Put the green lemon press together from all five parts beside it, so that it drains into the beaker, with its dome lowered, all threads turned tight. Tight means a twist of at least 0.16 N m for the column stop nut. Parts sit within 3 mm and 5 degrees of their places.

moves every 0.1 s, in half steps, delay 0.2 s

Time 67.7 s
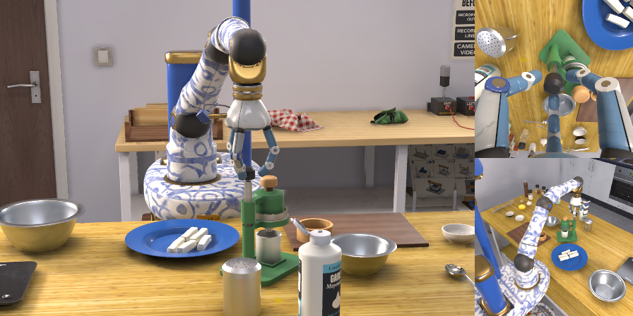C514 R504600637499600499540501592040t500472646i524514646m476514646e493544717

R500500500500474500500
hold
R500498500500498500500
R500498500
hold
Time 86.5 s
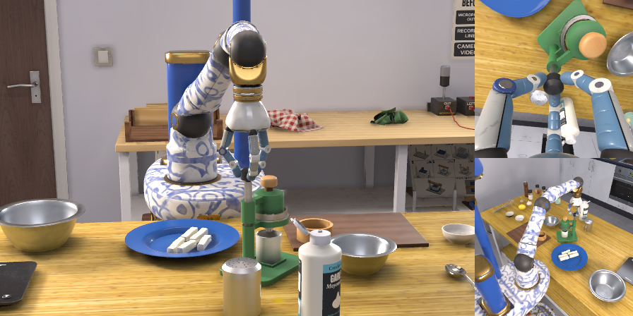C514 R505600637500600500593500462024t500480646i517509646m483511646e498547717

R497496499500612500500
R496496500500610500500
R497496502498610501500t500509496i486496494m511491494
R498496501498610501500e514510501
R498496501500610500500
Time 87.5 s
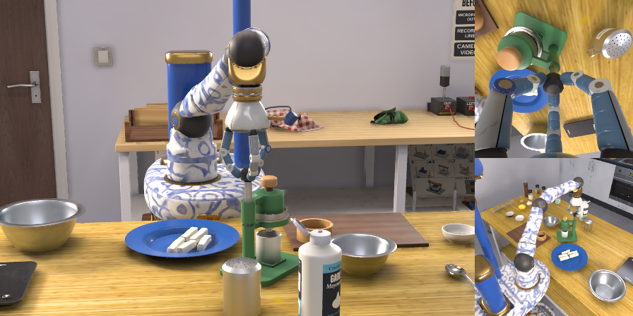C514 R505601637500600500423500436024t500480646i517509646m483510646e504551717

R498496501500612500500
R498496501500610500500
R498496501500608500500e509514499
R498496501500610500500
R498496501500610500500
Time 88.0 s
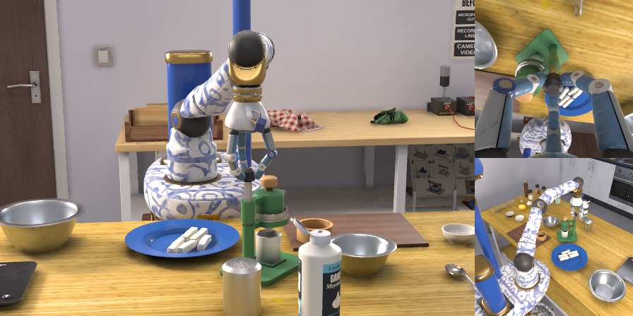C514 R504601637500600500406500534024t500480646i516509646m482510646e507554716

R498496501497602499500
R498496501498566501500
R500496500500524500500
hold
Ri489495495
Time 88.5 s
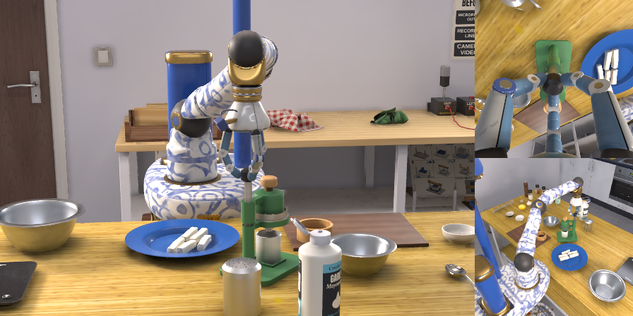C514 R504601637500600500459500591024t500480646i516510646m482510646e509556716

Rt500507497i492496496m510494495
R500496500500498500500t500502499i497499499m503498499
R500496500500496500500t500499500i501500500m499500500
Rt500499500i501500500m499500500
R498498501500490500500t500498500i501501500m499501500
R498498501500452500500t500498500i502501500m499501500e501500502
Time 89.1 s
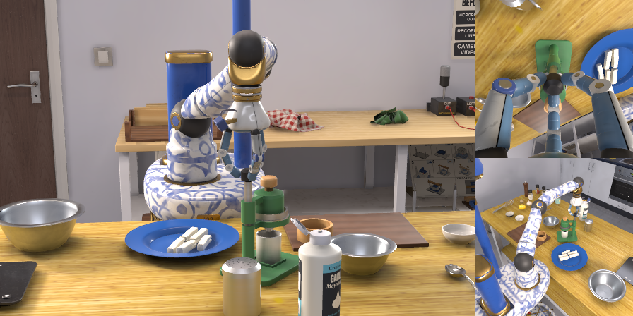C514 R504601637500600500458500591026t500479646i517511646m481511647e509557716

R500500500500412500500t500497500i503501500m498502500
R501500502500394500500m498501499
R500500500500390500500i503501500
R500498500500388500500t500499500e494492501
R500500500500390500500t500499500i502501500
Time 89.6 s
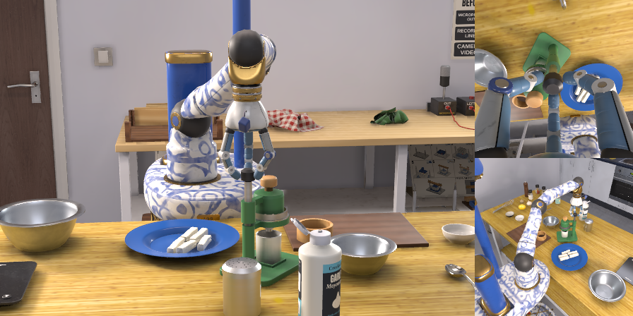C514 R504600637500600500417500556033t500475646i520512646m478512647e508555716

R500500500500390500500m500501500
R500498500500390500500t500499500
R500498500500390500500i501500500
R500500500500390500500e492494502
R498500501500390500500
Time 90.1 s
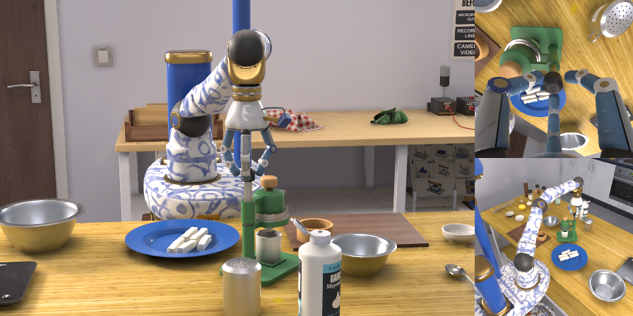C514 R504600637500600500410500457036t500474646i522513646m477513646e505552717

R501500502501388502500
R501500502501388502500
R500498500500390500500
R500500500500390500500e491494501
R500500500500390500500
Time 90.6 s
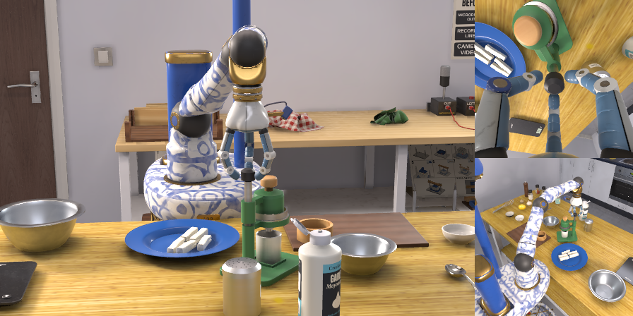C514 R504600637500600500502500400037t500474646i523513646m477513646e502550717

R500500500500390500500
R498498501500390500500
R500498500500390500500
R500500500500390500500e492496498
R500500500501390502500
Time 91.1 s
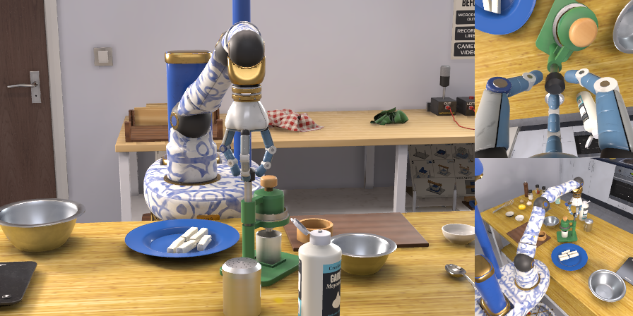C514 R504600637500600500582500442037t500474646i523513646m477513646e499547718

R501500502501390502500
R501500502500390500500
R500500500500390500500
R500498500500388500500
R500498500500396500500e491496501
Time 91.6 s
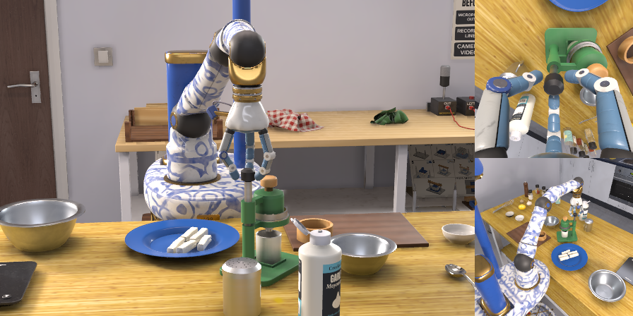C514 R504600637500600500592500540037t500474646i523513646m477513646e495546717

R500500500500436500500
R501500502500478500500
R500500500
hold
Rt500502500i498499500m501499500
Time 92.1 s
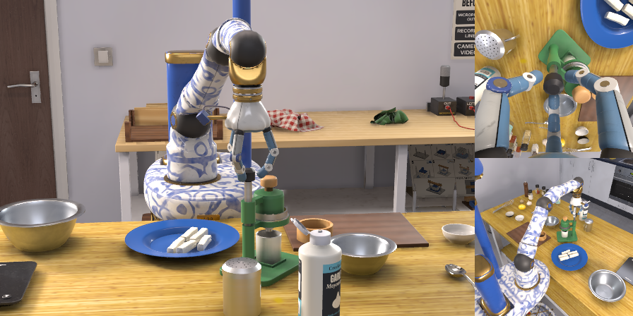C514 R504600637500600500543500590037t500474646i523513646m477513646e493545717

Rt500504500i496498500m503498500
Rt500504500
R500498500500502500500t500504500i496498500m503498500
R500498500500504500500t500504500i496498500m503498500
Rt500504500i496498500m503498500
R500500500500510500500t500501500i499499500m501500500
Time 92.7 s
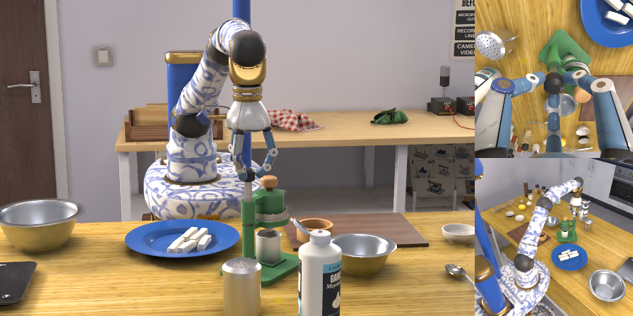C514 R504600637500600500545500589028t500478646i519511646m480511646e493545717

R500500500500548500500t500504498i494497497m506497497
R500500500500588500500t500509496i489494494m511493495
R500500500500606500500t500511495i486493492m513491493
R498498501500610500500i486494493m512491494
R498498501500610500500t500509496e518506503
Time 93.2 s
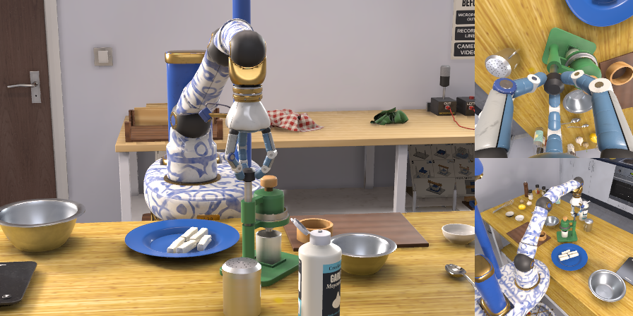C514 R504600637500600500579500561025t500480646i518509646m483511646e494546717

R500498500500610500500
R500498500500610500500
R497498499500610500500
R497498499500612500500
R497498499500610500500e516510500
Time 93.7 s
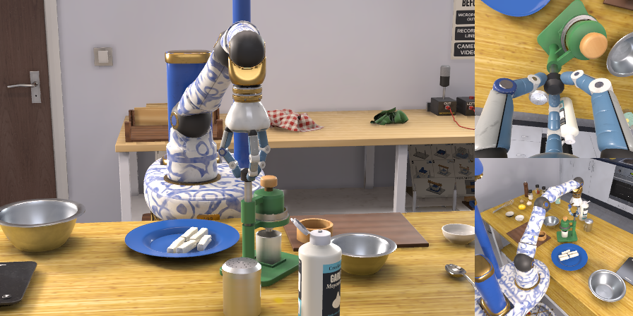C514 R504601637500600500593500463024t500480646i518509646m483511646e498547717

R497498499500610500500
R500498500500610500500
R497496499500610500500i485496493m510492494
R497496499500612500500
R497498499499610498500e513512499
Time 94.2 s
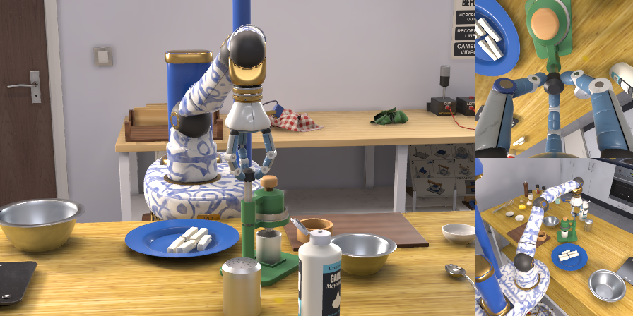C514 R504601637500600500526500403024t500480646i518509646m483511646e502549717

R497498499497610499500
R497496499500610500500
R497496499500612500500
R497496499500610500500
R498496501498610501500e513510499
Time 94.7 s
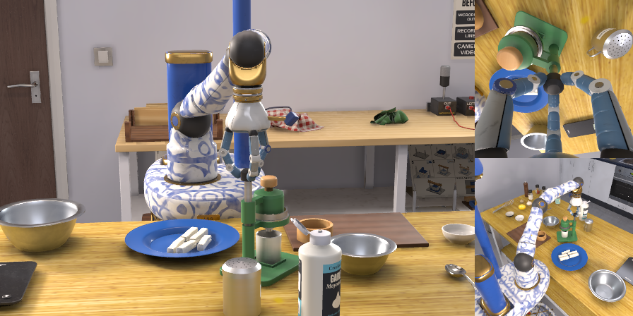C514 R505601637500600500430500428024t500480646i517510646m482510646e505552717

R497496499497612499500
R498496501499612498500i487495494m512493494
R498496501500610500500
R498496501500610500500e510514497
R498496501498610501500
